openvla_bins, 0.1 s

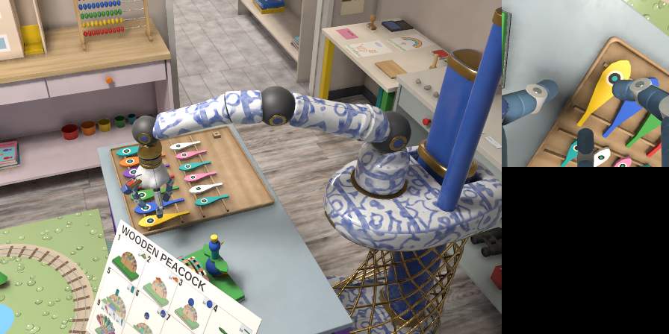R -264 105 1504, -2 78 63, -38 -59 72, 59, tips 0 -38 147, 32 18 146, -32 19 147. Base. Camera 1140, 2 -78 -62

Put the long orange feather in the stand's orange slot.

128 128 128 128 128 128 106 128 128 128 128 128 128 128 128 128 129 115 128
